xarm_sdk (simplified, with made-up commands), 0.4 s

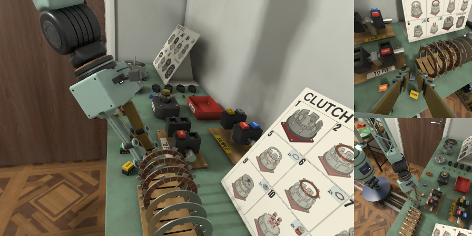R 869 -118 45, 48 -27 -83, -49 -87 0, 27. Camera 783 -545 403, 28 84 -47, 96 -25 11
arm.set_servo_cartesian([869.3, -117.5, 44.5, -179.8, -33.7, -29.7])
arm.set_gripper_position(129)

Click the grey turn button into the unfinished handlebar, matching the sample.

arm.set_servo_cartesian([869.0, -117.4, 44.6, -179.8, -33.7, -29.7])
arm.set_gripper_position(0)
